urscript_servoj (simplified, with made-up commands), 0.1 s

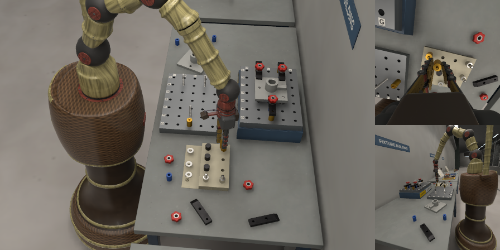R joints 19 20 32 95 0 33 -35, 545 -178 112, 0 0 -100, 26 -97 -1, 22. Torso joints 269. Base. Camera 493 -1280 1427, -5 67 -74, 100 8 0
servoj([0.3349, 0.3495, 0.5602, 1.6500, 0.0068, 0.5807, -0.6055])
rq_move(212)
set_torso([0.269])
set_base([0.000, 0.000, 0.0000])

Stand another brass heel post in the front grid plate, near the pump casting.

servoj([0.2466, 0.2530, 0.5555, 1.7259, 0.0080, 0.6072, -0.5530])
rq_move(229)
set_base([0.000, 0.000, 0.0001])
